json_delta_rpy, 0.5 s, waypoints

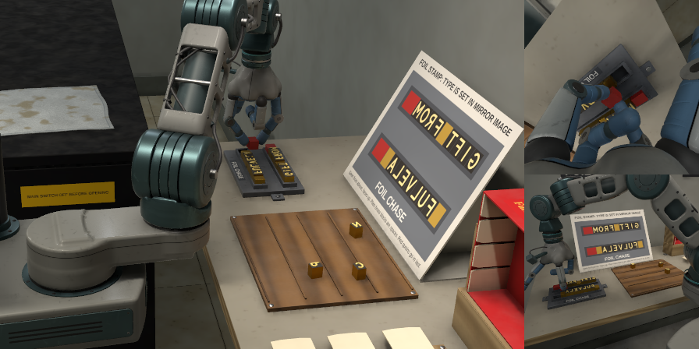R 467 396 58, 0 0 -100, 100 3 0, 16, tips 0 -17 157, 125 0 136, 0 17 158, 24 0 98. Base. Camera -18 -1222 758, 27 86 -42, 96 -28 5

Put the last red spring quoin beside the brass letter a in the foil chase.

{"arm": {"position": {"x": -9.4, "y": 29.0, "z": -8.6}, "rotation": {"roll": 0.3, "pitch": -0.2, "yaw": -6.2}, "grip": 0.00, "thumb": {"thumb_x": 0.0, "thumb_y": 4.9, "thumb_z": -2.3}, "index": {"index_x": 0.7, "index_y": 0.0, "index_z": -0.9}, "middle": {"middle_x": 0.0, "middle_y": -7.9, "middle_z": -3.8}, "ring": {"ring_x": -0.1, "ring_y": 0.0, "ring_z": -0.1}}}
